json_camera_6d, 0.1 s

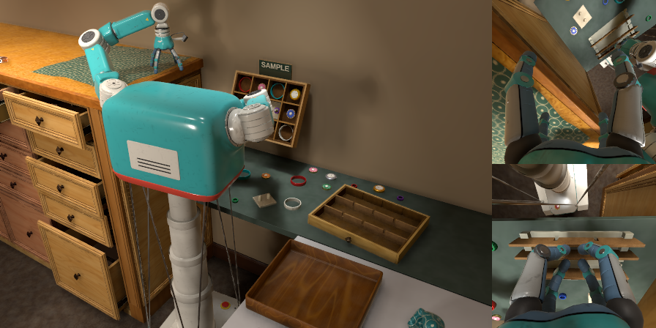R -217 44 1827, 3 87 49, -20 -48 86, 21, tips 0 -17 123, 17 0 124, 0 17 123, -17 0 123. L -331 -407 1838, 2 87 50, 90 20 -38, 126, tips 0 73 123, 73 0 123, 0 -73 123, -73 0 123. Base. Camera 1021, -2 -87 -50
{"right": {"position": [-0.217, 0.044, 1.827], "rotation": [-0.980, 0.122, -0.160, -0.199, -0.477, 0.856], "gripper": 0.021, "thumb": [0.000, -0.017, 0.123], "index": [0.017, 0.000, 0.124], "middle": [0.000, 0.017, 0.123], "ring": [-0.017, 0.000, 0.123]}, "left": {"position": [-0.331, -0.407, 1.838], "rotation": [0.434, -0.456, 0.777, 0.901, 0.201, -0.385], "gripper": 0.126, "thumb": [0.000, 0.073, 0.123], "index": [0.073, 0.000, 0.123], "middle": [0.000, -0.073, 0.123], "ring": [-0.073, 0.000, 0.123]}, "base": [0.000, 0.000, 0.000]}

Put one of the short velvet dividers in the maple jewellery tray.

{"right": {"position": [-0.222, 0.051, 1.830], "rotation": [-0.980, 0.113, -0.165, -0.199, -0.483, 0.853], "gripper": 0.021, "thumb": [0.000, -0.017, 0.123], "index": [0.018, 0.000, 0.123], "middle": [0.000, 0.017, 0.124], "ring": [-0.017, 0.000, 0.123]}, "left": {"position": [-0.330, -0.407, 1.837], "rotation": [0.434, -0.457, 0.777, 0.901, 0.201, -0.384], "gripper": 0.126, "thumb": [0.000, 0.073, 0.123], "index": [0.073, 0.000, 0.123], "middle": [0.000, -0.073, 0.123], "ring": [-0.073, 0.000, 0.123]}, "base": [0.000, 0.000, 0.000]}
